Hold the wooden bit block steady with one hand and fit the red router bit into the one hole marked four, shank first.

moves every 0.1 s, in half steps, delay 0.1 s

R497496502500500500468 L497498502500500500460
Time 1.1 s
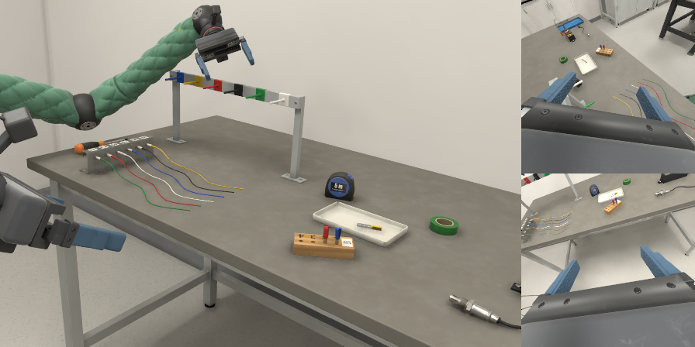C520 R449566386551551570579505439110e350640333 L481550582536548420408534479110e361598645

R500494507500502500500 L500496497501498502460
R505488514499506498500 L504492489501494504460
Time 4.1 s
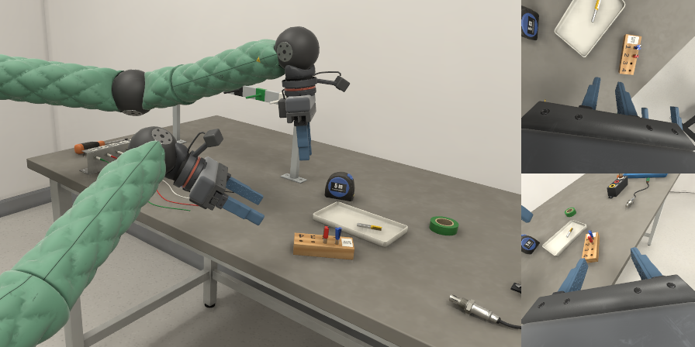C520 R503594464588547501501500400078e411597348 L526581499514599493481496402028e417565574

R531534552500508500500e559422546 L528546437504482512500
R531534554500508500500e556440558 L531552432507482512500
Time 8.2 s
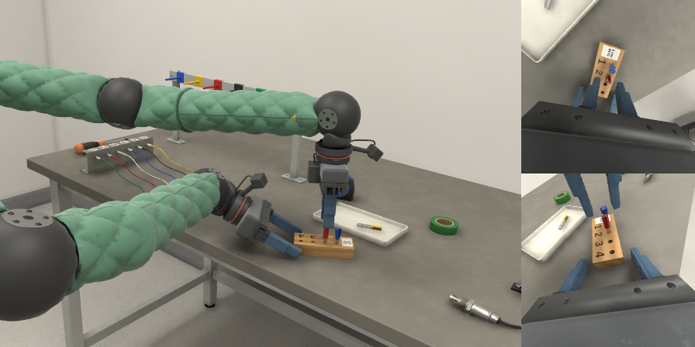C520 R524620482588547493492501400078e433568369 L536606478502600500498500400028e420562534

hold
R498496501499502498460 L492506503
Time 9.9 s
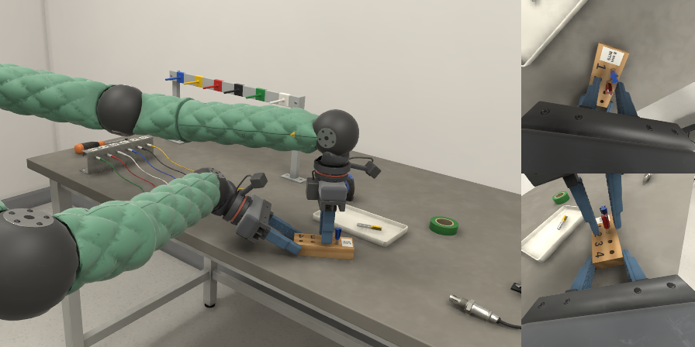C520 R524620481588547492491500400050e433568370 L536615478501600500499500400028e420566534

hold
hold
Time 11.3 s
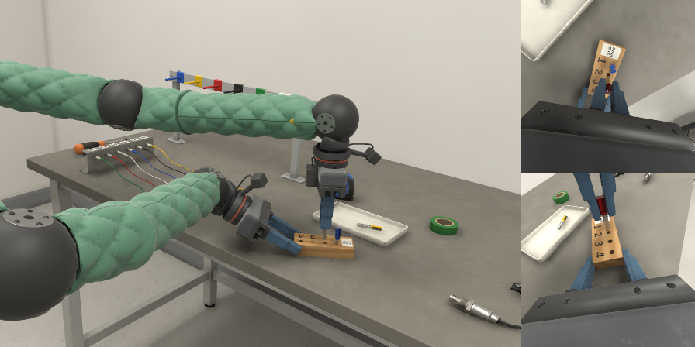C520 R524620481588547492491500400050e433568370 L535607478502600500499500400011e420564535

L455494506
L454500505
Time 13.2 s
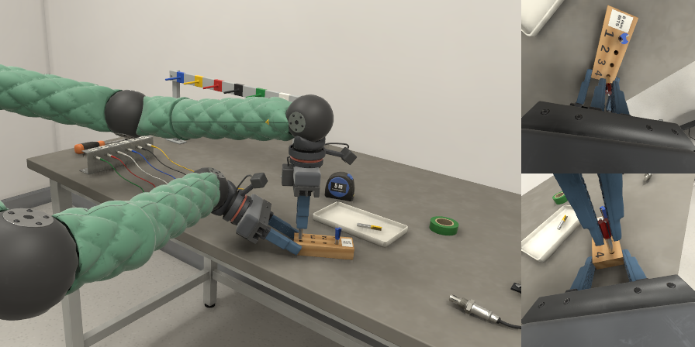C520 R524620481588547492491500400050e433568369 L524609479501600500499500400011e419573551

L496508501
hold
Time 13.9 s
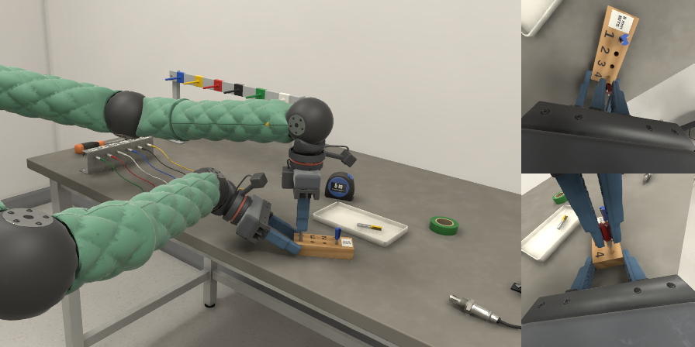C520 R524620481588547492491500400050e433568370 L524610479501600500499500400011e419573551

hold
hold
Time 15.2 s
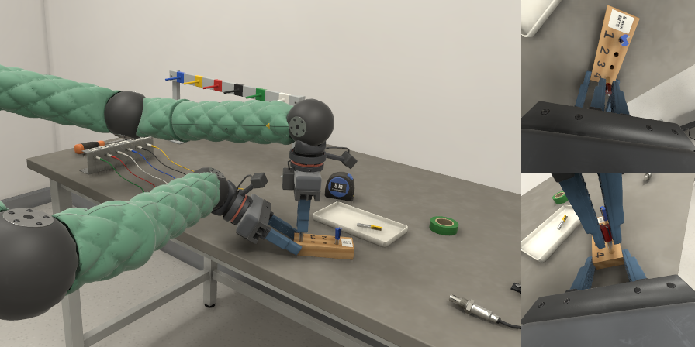C520 R524620481588547492491500400050e433568370 L524611479501600500499500400011e419573551

hold
L498502501
L498508501
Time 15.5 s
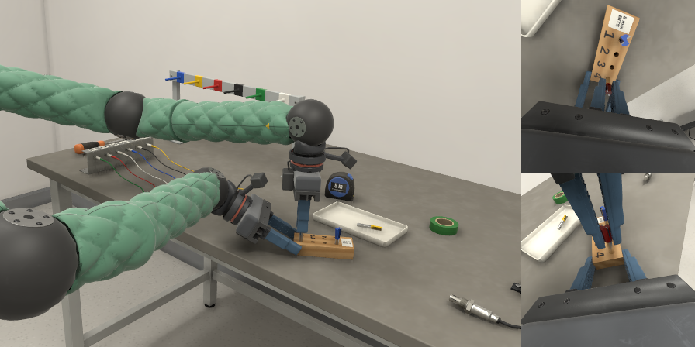C520 R523620481588547492491500400050e433568370 L524611479501600500499500400011e419574551

L496512501e498512471
L496512501
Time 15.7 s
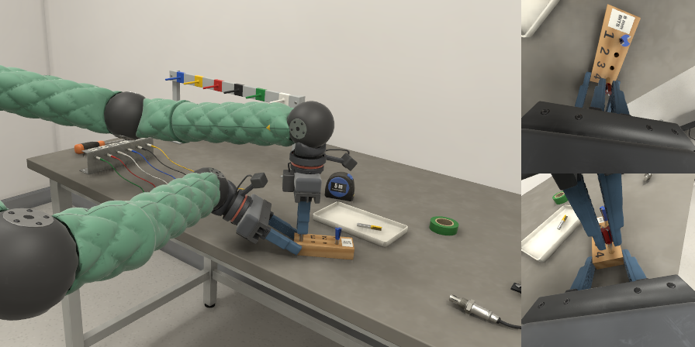C520 R524620481588547492491500400050e433568370 L524612479501600500499500400011e419574550

L496512501
L497506502
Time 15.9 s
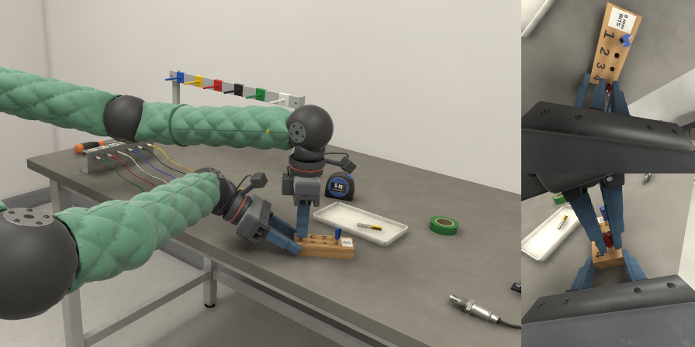C520 R523620481588547492491500400050e433568370 L524614479501600500499500400011e419576550

L497502502
hold
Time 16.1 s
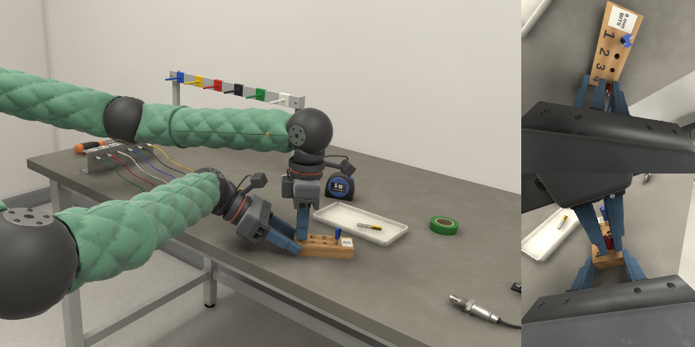C520 R523620481588547492491500400050e433568370 L524615479501600500499500400011e418577550

hold
R498496501499500498529 L497498502500500500517
hold
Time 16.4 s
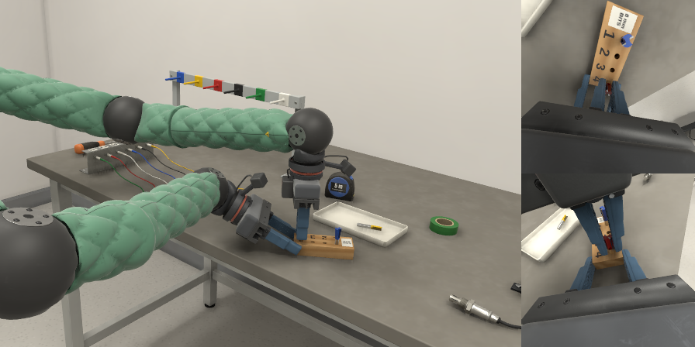C520 R523620481588547492491500400050e433568370 L524615479501600500499500400011e418577550

hold
R496496501 L497494500
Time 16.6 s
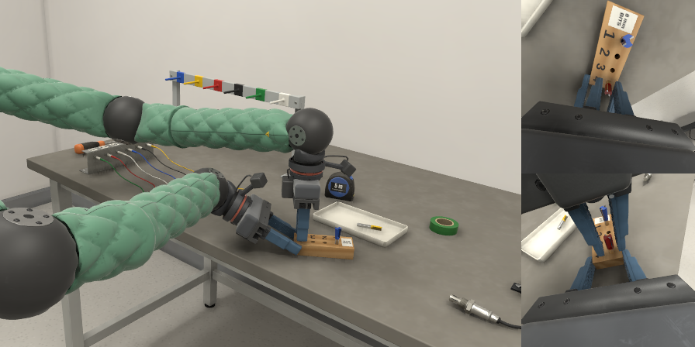C520 R524620481588547492491499400059e433568370 L524615479501600500499500400028e418577550

R487490502 L497482500
R475484504 L496470501
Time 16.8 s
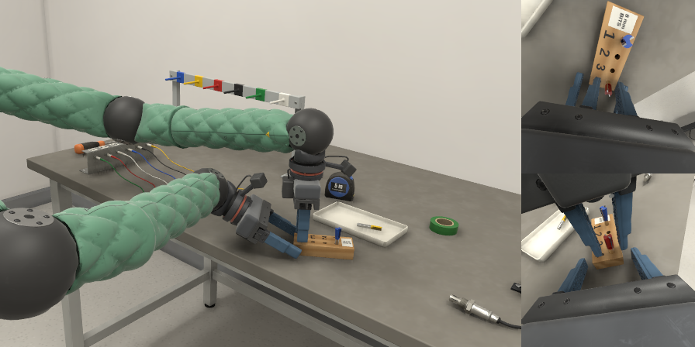C520 R523620481588547492491499400079e433568370 L524615479501600500499500400028e418577550

R462474503 L496456501
R455468504 L496444501
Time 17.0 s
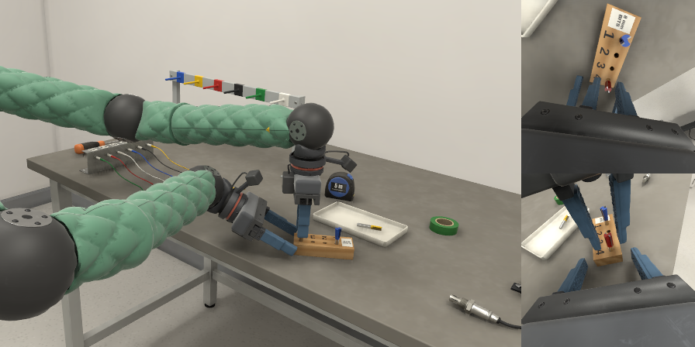C520 R520619482588547492491499400079e433568369 L524612479501600500499500400028e419575550

R456456498 L496436501
R461446492e495480484 L497432502
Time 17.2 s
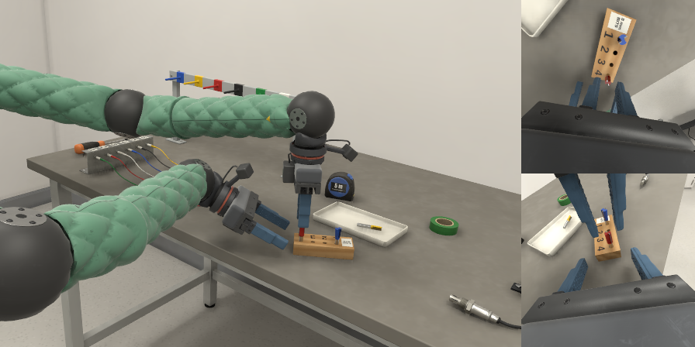C520 R515615482588547492491499400079e432567367 L524605479501600500499500400028e419572550

R473438488e496472485 L497430502
R479434486e495472484 L496432501
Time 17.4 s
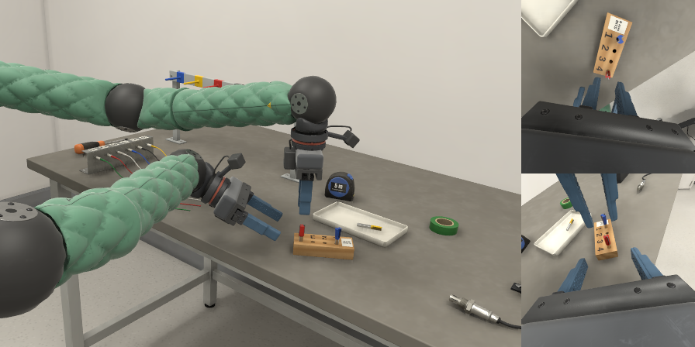C520 R512609480588547492491499400079e431564365 L524598479501600500499500400028e420569550

R484450489 L497448502
R491468494 L497466502
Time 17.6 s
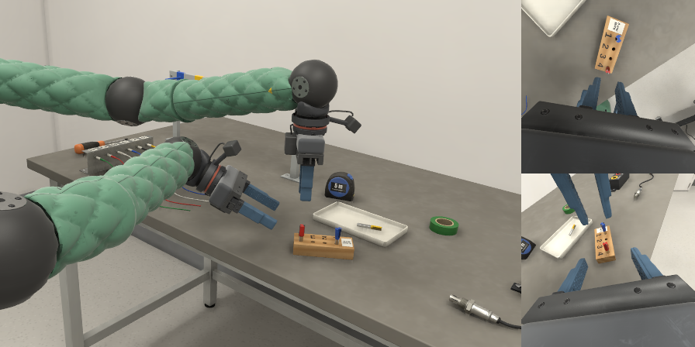C520 R510602479588546492491499400079e430561363 L524591479501600500499500400028e420565550

R494484499 L497482502
hold
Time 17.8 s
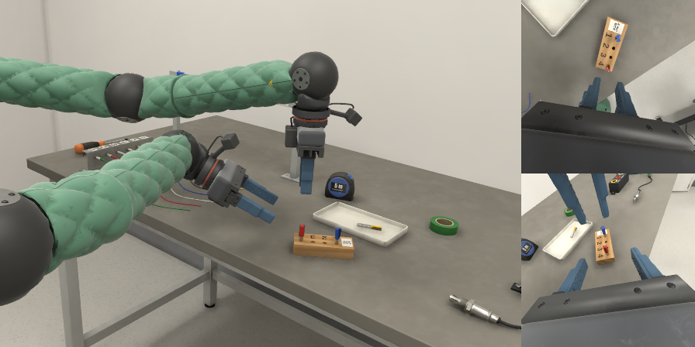C520 R509600478588547492491499400079e430559362 L524589479501600500499500400028e421563550

hold
hold
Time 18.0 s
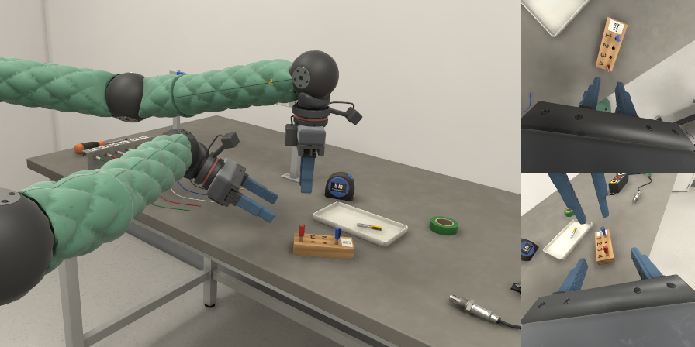C520 R509600478588547492491499400079e430559361 L524589479501600500499500400028e421562549

hold
hold
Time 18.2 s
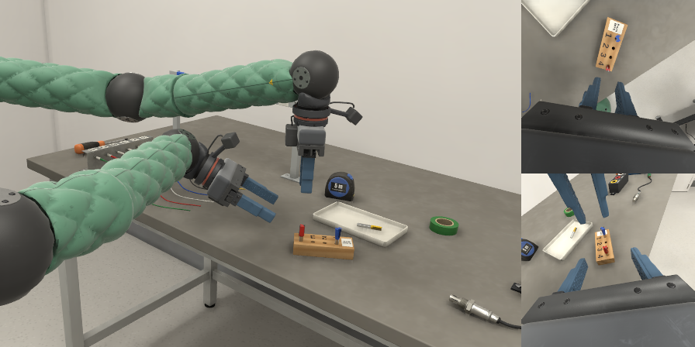C520 R509600478588547492491499400079e430559361 L524589479501600500499500400028e421562549

hold
hold
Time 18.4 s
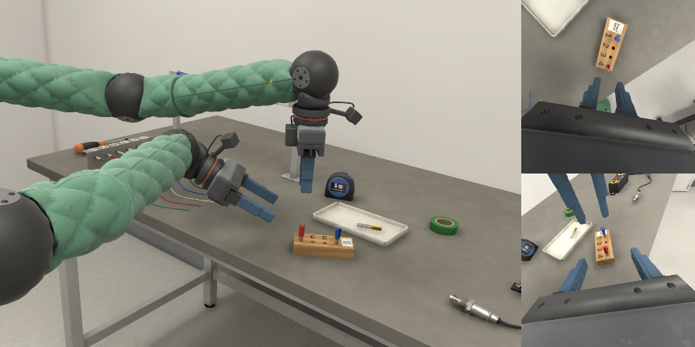C520 R509600478588547492491499400079e430559361 L524589479501600500499500400028e421562550

hold
hold
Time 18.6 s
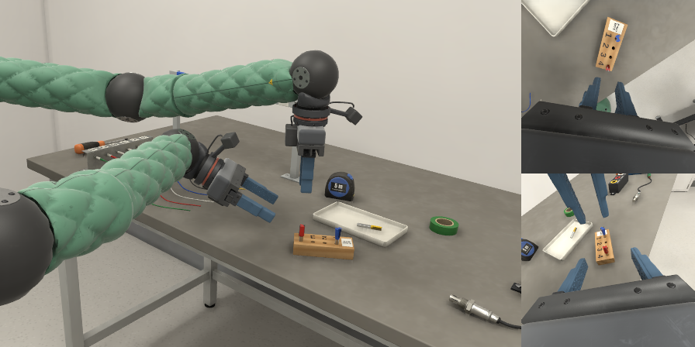C520 R509600478588547492491499400079e430559361 L524589479501600500499500400028e421562550

done
